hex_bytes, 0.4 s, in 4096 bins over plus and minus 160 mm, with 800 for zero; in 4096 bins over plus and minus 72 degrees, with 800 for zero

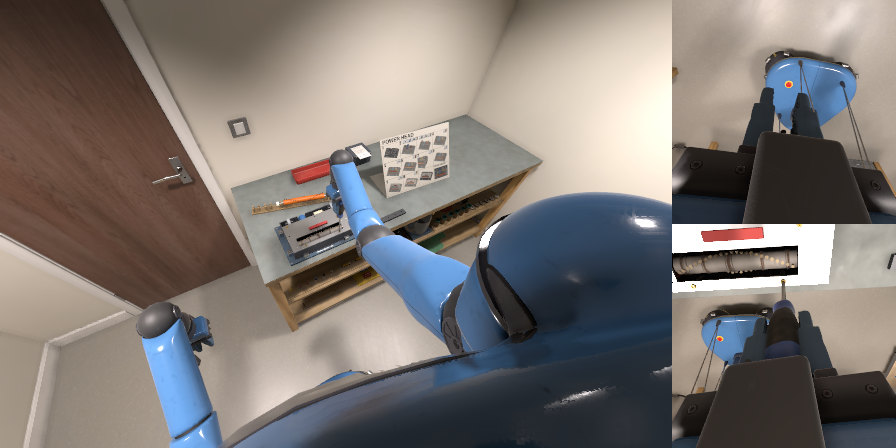R 16 711 638, 0 100 1, 82 0 57, 30. L -378 759 160, 0 100 1, 89 0 45, 22. Base. Head -27 52. Camera 1763, 0 79 62, 100 0 0

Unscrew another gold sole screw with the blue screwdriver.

7F77F38057FF7FA276FFB800800800800800800C4B800800800800800
